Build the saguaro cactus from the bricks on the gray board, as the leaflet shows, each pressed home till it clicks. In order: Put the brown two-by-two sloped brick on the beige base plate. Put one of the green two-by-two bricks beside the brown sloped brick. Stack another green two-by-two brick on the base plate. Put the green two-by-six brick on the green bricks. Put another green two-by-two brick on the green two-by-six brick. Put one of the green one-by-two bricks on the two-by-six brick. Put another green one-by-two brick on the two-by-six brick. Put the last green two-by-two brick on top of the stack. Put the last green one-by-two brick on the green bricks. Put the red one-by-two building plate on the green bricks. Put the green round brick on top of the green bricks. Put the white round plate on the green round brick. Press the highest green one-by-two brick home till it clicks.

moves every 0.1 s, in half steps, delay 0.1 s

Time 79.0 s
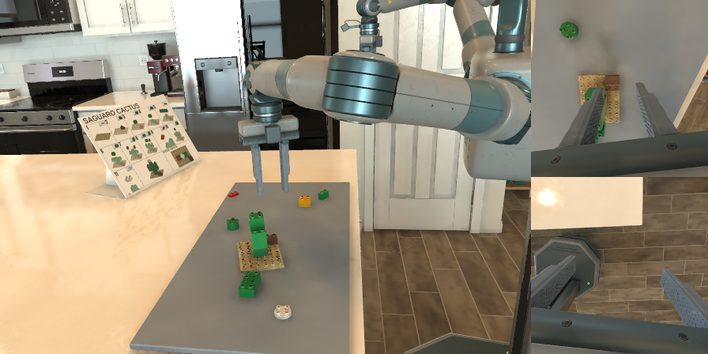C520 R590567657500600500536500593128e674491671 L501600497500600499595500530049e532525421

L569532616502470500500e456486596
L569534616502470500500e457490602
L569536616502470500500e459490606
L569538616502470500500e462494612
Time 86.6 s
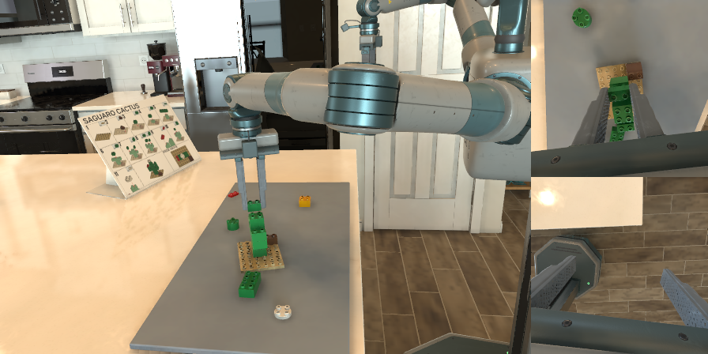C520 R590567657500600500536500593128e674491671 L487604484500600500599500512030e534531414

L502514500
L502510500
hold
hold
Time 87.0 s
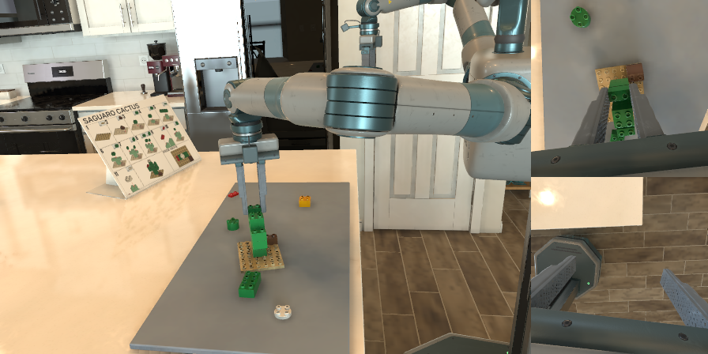C520 R590566657500600500536500593128e674491671 L487606484500600500599500512030e534532414

hold
L502504498
L502506498
L502508498
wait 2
L502500498
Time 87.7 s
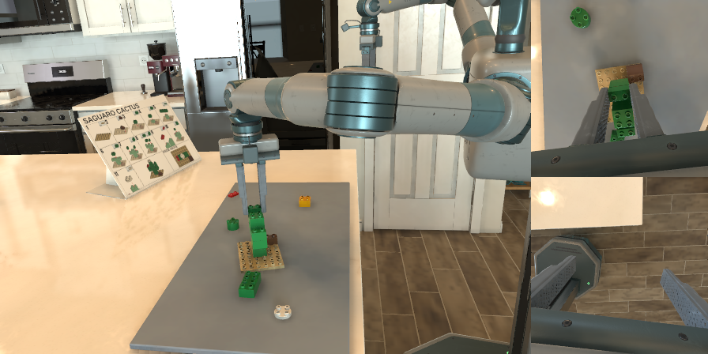C520 R590567657500600500536500593128e674491671 L487606484500600500599500512030e534532414

L503492496
L503486496
L502482498
L502484500
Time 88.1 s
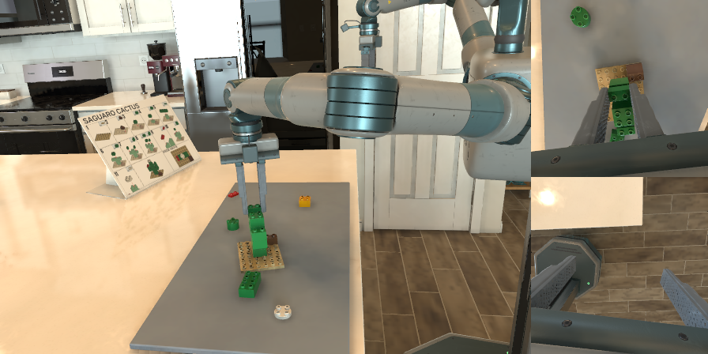C520 R590567657500600500536500593128e674491671 L487605484500600500599500512030e535532414

hold
hold
L502498500
hold
hold
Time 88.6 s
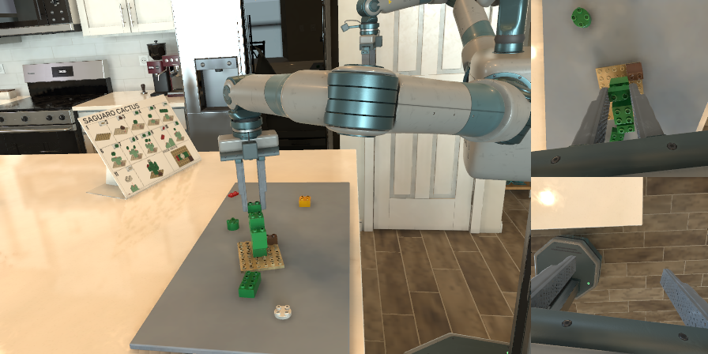C520 R590567657500600500536500593128e674491671 L487604484500600500599500512030e534531414

L502500500
L502504500500502500500
L502508502
L502512500
L502512500
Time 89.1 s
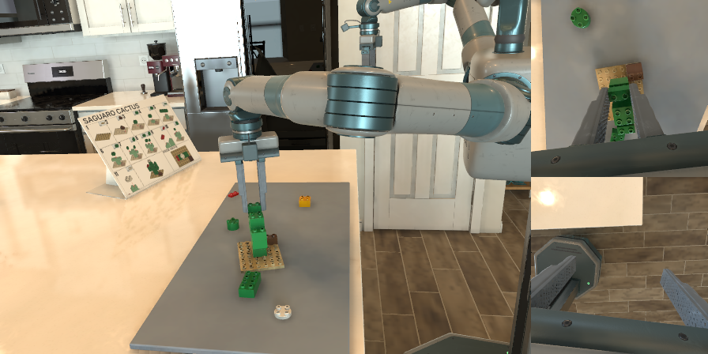C520 R590567657500600500536500593128e674491671 L487605484500600500599500511030e534532414

L502510500
L502506500
hold
hold
hold
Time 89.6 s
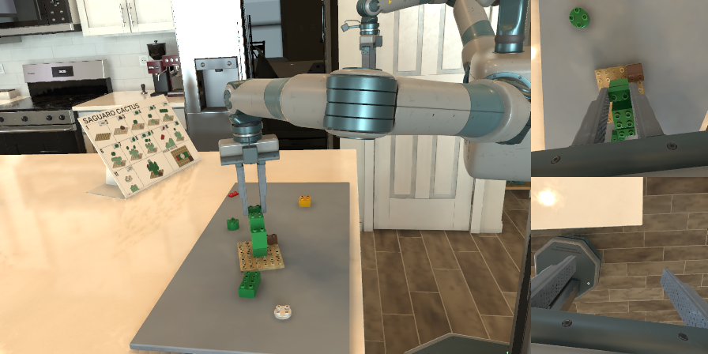C520 R590567657500600500536500593128e674491671 L487607484500600500599500512030e534532414

L502506498
L502508498
L502512498
L502512498
hold
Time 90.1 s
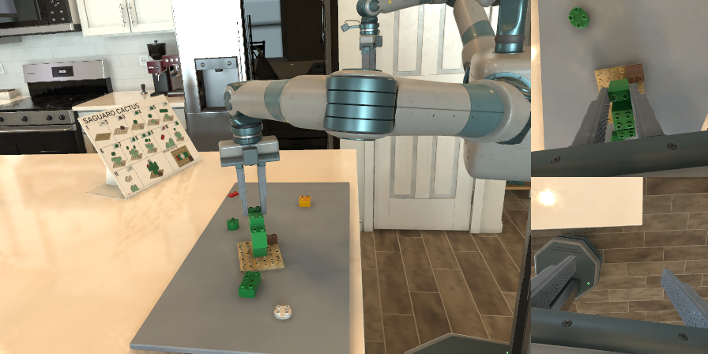C520 R590566657500600500536500593128e674491671 L487607484500600500599500512030e534533414

hold
hold
L502504498
L502500500500500500519
L502498500
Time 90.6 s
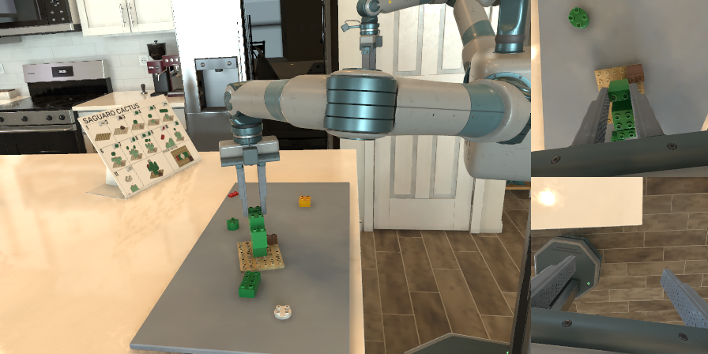C520 R590567657500600500536500593128e674491671 L487608484500600500599500512045e534533414

hold
hold
L504492499
L502480502
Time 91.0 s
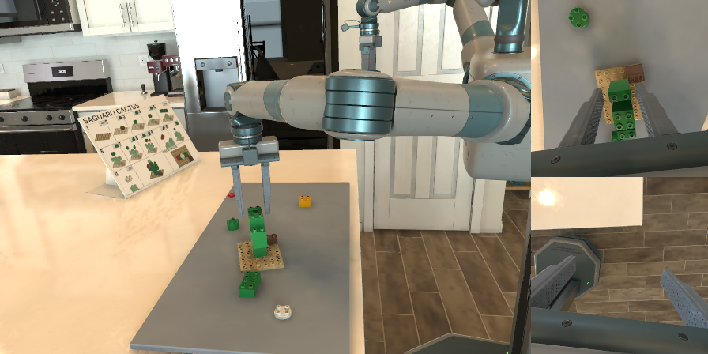C520 R590566657500600500536500593128e674491671 L487607485500600500599500512049e534533414

L500468512e496478515
L490468546500496500500
L480478581500492500500
L472494612500482500500
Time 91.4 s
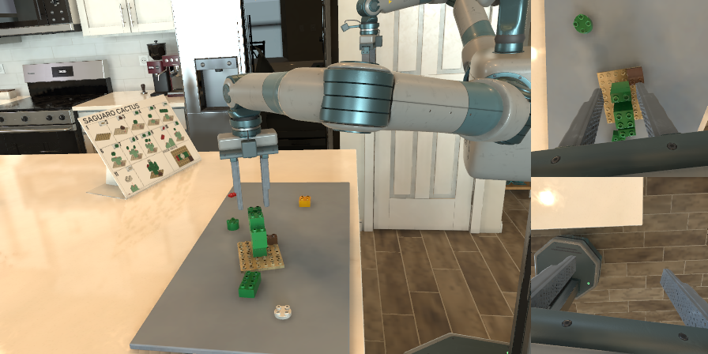C520 R590566657500600500536500593128e674491671 L485603490500600500599500513049e531529419

L468506629500476500494
L467516635500470502500
L467520637500470502500e451498633
L467524635502468502500e457502635
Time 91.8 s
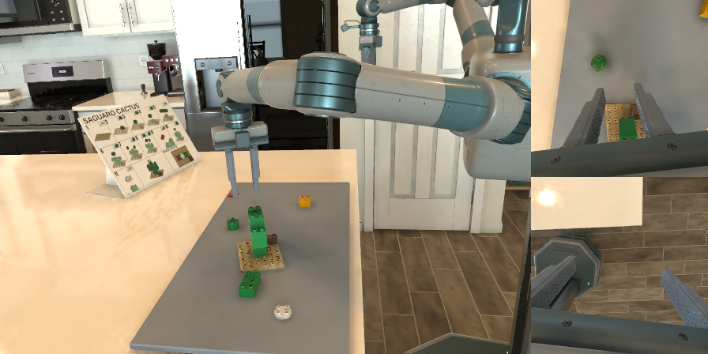C520 R590567657500600500536500593128e674491671 L479605512501600499596499528043e522528439

L467526635502468502500
L467528635502468502500
L467530635500468502500
L467532633500468502500
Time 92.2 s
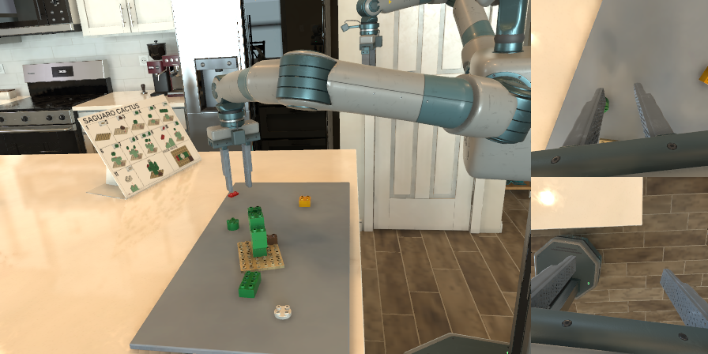C520 R590567657500600500536500593128e674491671 L474610534501600500589499545043e517530462

L467534631500468502500
L468534627502468502500
L471534619502470502500
L475530602502470504500
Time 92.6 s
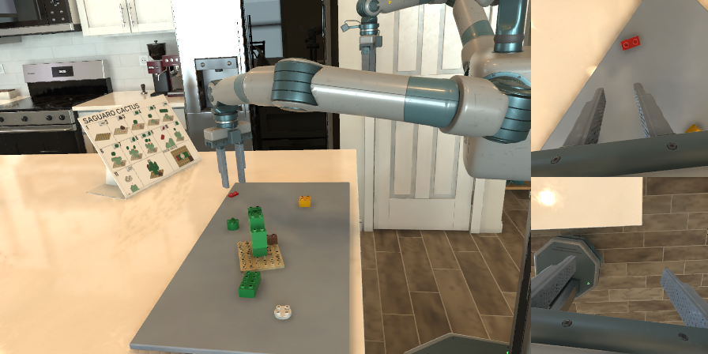C520 R590567657500600500536500593128e674491671 L468616556501600500580499560043e516536486

L478526583501474504500
L483520559501478504500
L488516536500486502500
L494510517
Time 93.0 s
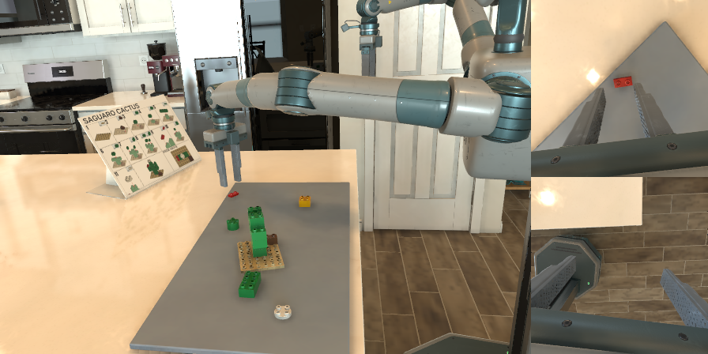C520 R590567657500600500536500593128e674491671 L465620568501600500571500570043e518542502

hold
hold
L502498498
hold
hold
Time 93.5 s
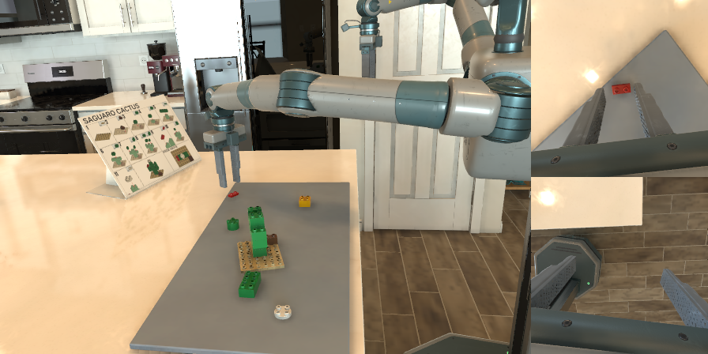C520 R590567657500600500536500593128e674491671 L465620569500600500570500571043e518542503

hold
hold
L501498494
hold
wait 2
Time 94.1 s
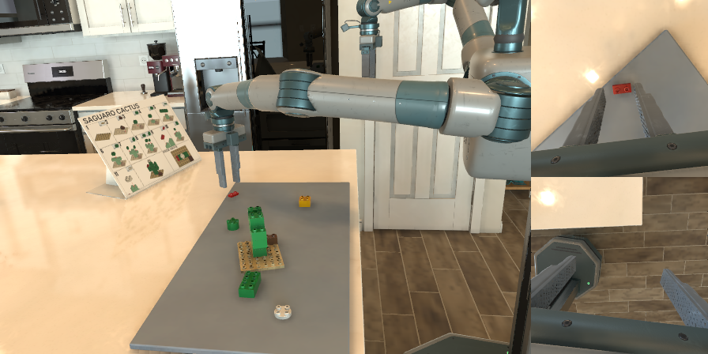C520 R590567657500600500536500593128e674491671 L464620569500600500570500571043e518542503

hold
L507502495500500500485
L509506495
L511512494500502500500
L509514495
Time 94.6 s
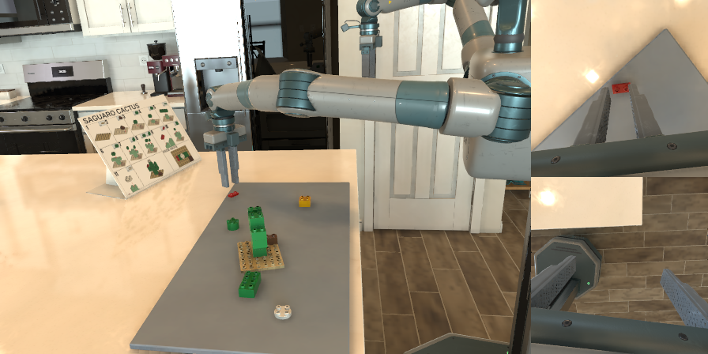C520 R590567657500600500536500593128e674491671 L465621569500600500570500571028e518542502

L509522495
L508526497
L504526498
L502524498
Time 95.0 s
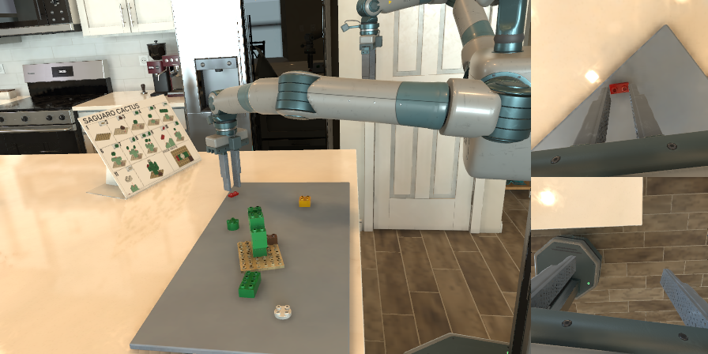C520 R590567657500600500536500593128e674491671 L466625568500600500571500570028e518544501

L501518496
L501512496
hold
hold
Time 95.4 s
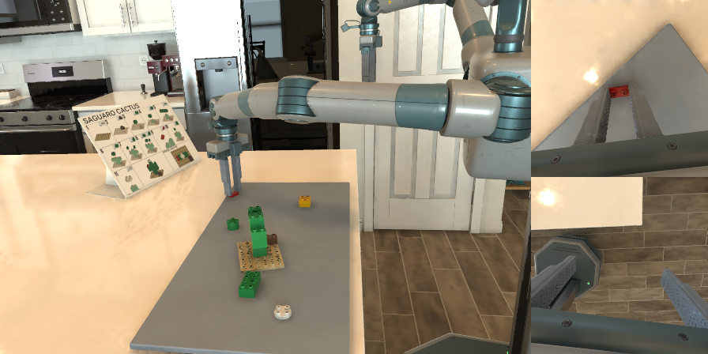C520 R590567657500600500536500593128e674491671 L466628568500600500571500570028e517546501

hold
L502500498502500500472
hold
L504500498
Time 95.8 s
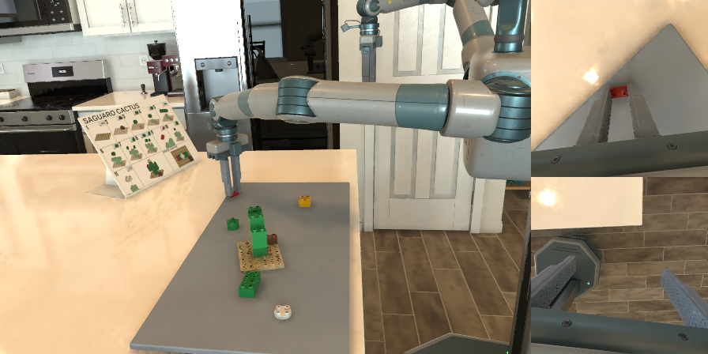C520 R590567657500600500536500593128e674491671 L466628568500600500571500570024e517546501

hold
L505492493
L506478483
L511458460500502502500
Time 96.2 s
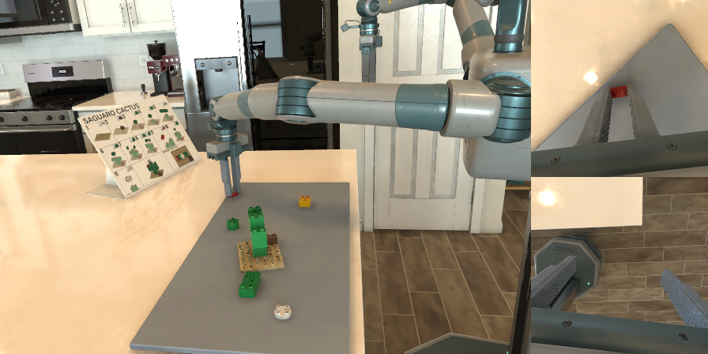C520 R590567657500600500536500593128e674491671 L466628568500600500571499570024e517545500

L517440429500504500500e490448425
L524432402500510500500
L527430382500516498500
L530430373500520498500
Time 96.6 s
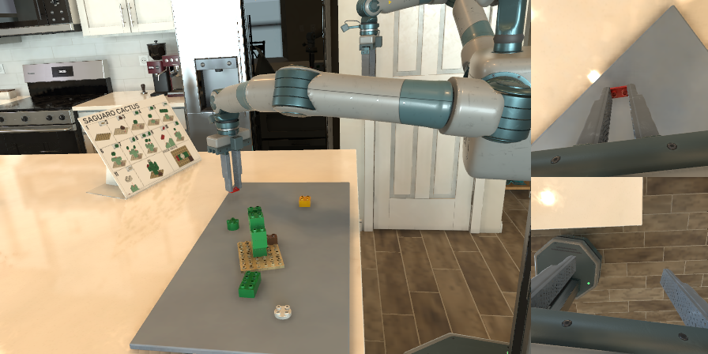C520 R590567657500600500536500593128e674491671 L469619557499600500573500568024e516535483

L532430369500524498500
L531432367500524498500
L531436365500524498500
L533438363498524498500e528468373
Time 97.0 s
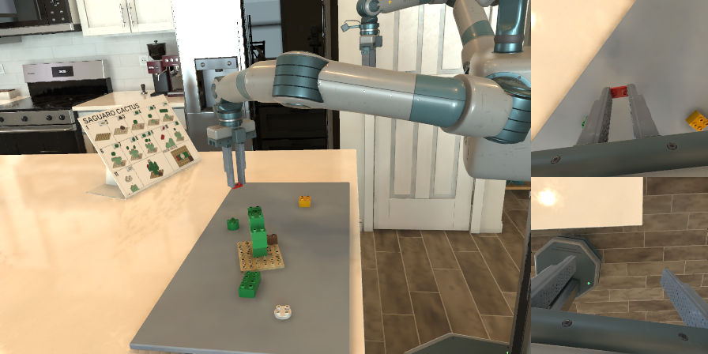C520 R590567657500600500536500593128e674491671 L473608536499600501581500558024e518528460

L533440363498524498500e535472377
L532444361498526498500e541476378
L532448361500526498500
L532452359500526498500
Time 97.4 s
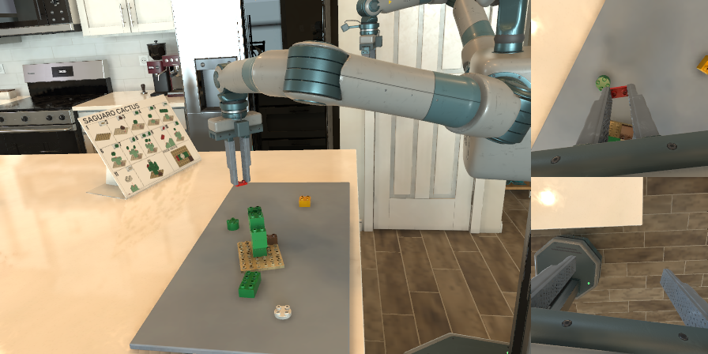C520 R590567657500600500536500593128e674491671 L478599514499600501589501546024e524523438

L532456359500524498500
L532464357498524498500
L534472355498524498500
L534488356498524498500e563524393
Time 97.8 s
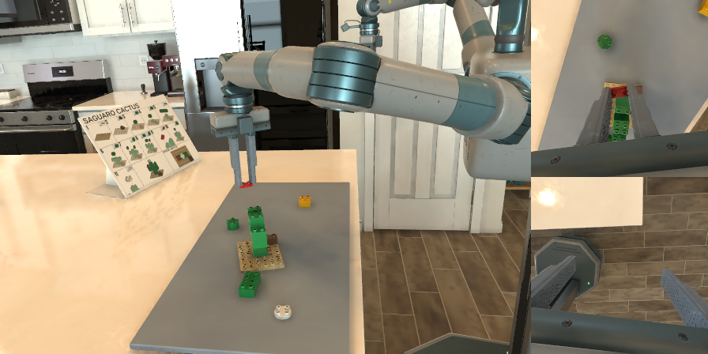C520 R590567657500600500536500593128e674491671 L483592491499600501594500533024e534525418

L532508361498524500500e564532399
L529530379498524500500
L523550410500522500500
L515558442500518498500
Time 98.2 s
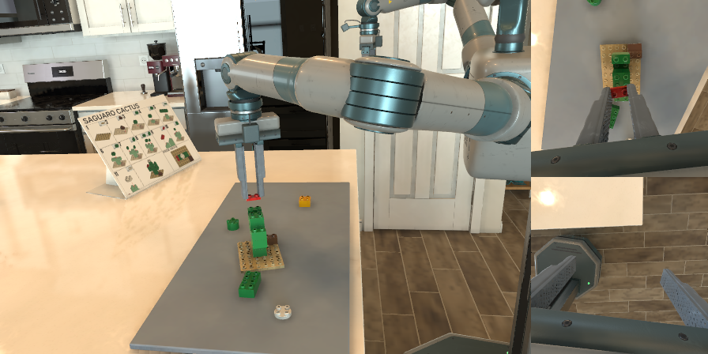C520 R590566657500600500536500593128e674491671 L488594469499600501598501520024e544531402

L508556471500514498500
L504540487
L503522496
hold
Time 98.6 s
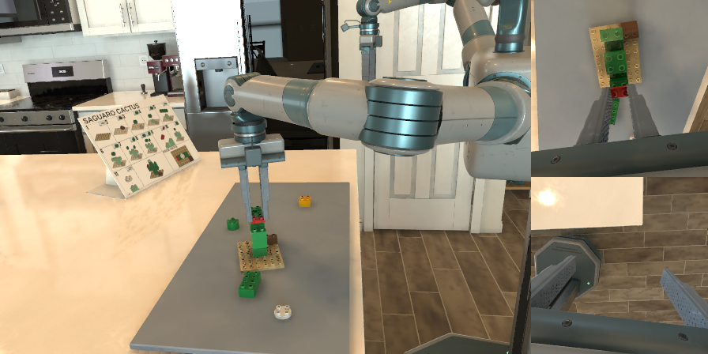C520 R590567657500600500536500593128e674491671 L489603464500600500599500513024e545535399

hold
hold
hold
hold
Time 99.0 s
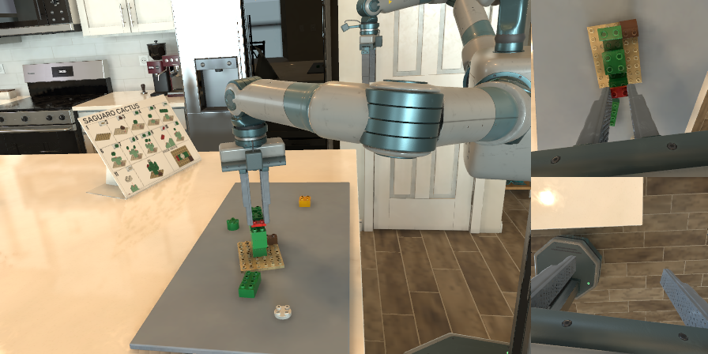C520 R590567657500600500536500593128e674491671 L489603464500600501599500512024e545535399

hold
L502498502
L502498504
hold
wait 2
